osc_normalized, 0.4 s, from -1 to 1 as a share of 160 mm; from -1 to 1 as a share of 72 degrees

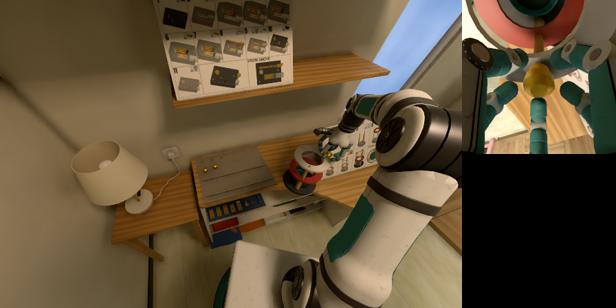R 604 -139 240, 0 0 -100, 62 -78 0, 44, tips 0 -30 146, 29 -9 146, 18 25 146, -18 24 147, -29 -9 147. Camera 19 202 817, 64 13 -75, 20 -98 0

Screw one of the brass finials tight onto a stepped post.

[0.000, 0.000, 0.000, 0.000, 0.000, 0.632, 0.44, 0.000, 0.000, 0.000, 0.000, 0.000, 0.000, 0.000, 0.000, 0.000, 0.000, 0.000, 0.000, 0.000, 0.000, 0.000]
